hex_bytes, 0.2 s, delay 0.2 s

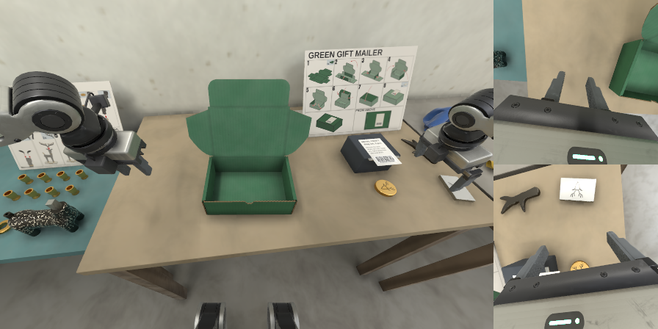R 514 384 322, 39 92 9, 17 2 -98, 110. L -257 332 274, 0 97 26, 100 0 -1, 40. Base. Head 0 49. Camera 484, 0 75 66, 100 0 0

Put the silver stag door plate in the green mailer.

9877CE92576B7FA904000800800800800800800A1D800800800800800
